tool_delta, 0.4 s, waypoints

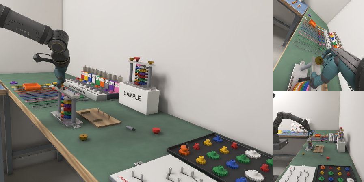R -299 213 939, 0 100 0, -15 0 99, 32, tips 13 9 91, 13 71 92, 5 37 63. Base. Camera 333, 1 22 98, 100 -7 0

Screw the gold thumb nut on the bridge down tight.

R485479500500500504499t500500500i500499500m500500500 B500500500
